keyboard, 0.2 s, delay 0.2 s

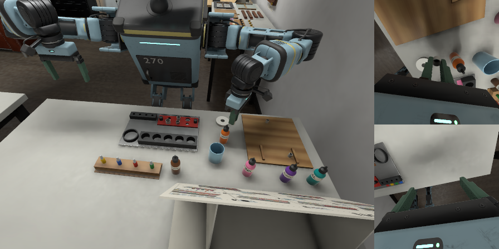R -423 354 589, 0 100 0, -100 0 10, 110. L 186 470 496, 0 100 -1, -58 -1 -81, 18. Base. Camera 543, 1 71 70, 100 -2 0

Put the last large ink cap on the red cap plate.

L> a44 f1 w16 x18
